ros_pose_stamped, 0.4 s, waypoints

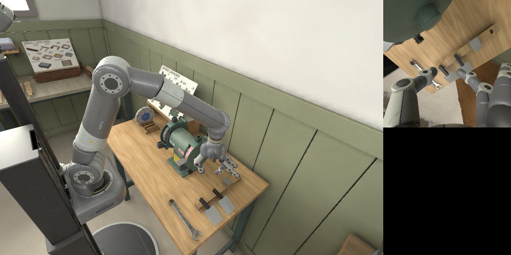R 509 -232 193, 0 0 -100, 78 -63 0, 45, tips 0 -35 176, 30 122 159, 0 33 178, -30 122 159. Base. Camera 34 -645 882, 52 62 -58, 79 -61 5
pose: {position: {x: 0.5092, y: -0.2320, z: 0.1927}, orientation: {x: 0.903, y: 0.430, z: -0.002, w: 0.000}}
gripper: {position: 0.0451}
thumb: {thumb_x: 0.0000, thumb_y: -0.0353, thumb_z: 0.1759}
index: {index_x: 0.0303, index_y: 0.1221, index_z: 0.1593}
middle: {middle_x: 0.0000, middle_y: 0.0331, middle_z: 0.1783}
ring: {ring_x: -0.0303, ring_y: 0.1221, ring_z: 0.1594}
base: {forward: 0.0000, left: 0.0000, turn_left: 0.000}

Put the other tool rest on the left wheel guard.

pose: {position: {x: 0.5819, y: -0.2586, z: 0.1444}, orientation: {x: 0.789, y: 0.614, z: 0.002, w: 0.000}}
gripper: {position: 0.0449}
thumb: {thumb_x: 0.0000, thumb_y: -0.0358, thumb_z: 0.1758}
index: {index_x: 0.0303, index_y: 0.1254, index_z: 0.1561}
middle: {middle_x: 0.0000, middle_y: 0.0326, middle_z: 0.1783}
ring: {ring_x: -0.0303, ring_y: 0.1254, ring_z: 0.1561}
base: {forward: 0.0001, left: 0.0000, turn_left: 0.000}
